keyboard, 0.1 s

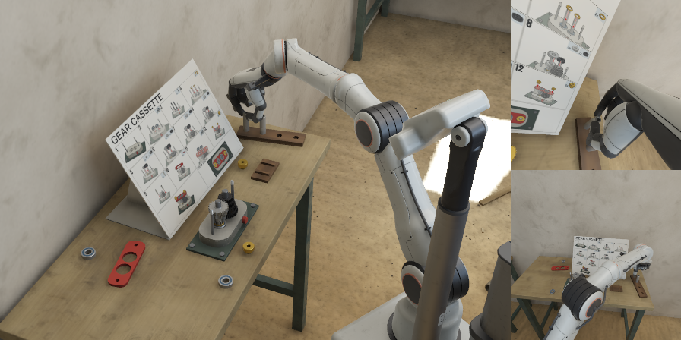R -35 1185 1759, -2 100 2, -67 -2 74, 2, tips 25 49 153, 26 83 156, 9 62 99, -14 57 88, -30 56 80. Base. Camera 1246, 0 62 79, 100 1 0

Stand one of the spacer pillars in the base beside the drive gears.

> r9 s2 x2 middle 0 0 -1 ring 0 0 -1 little 0 0 -1
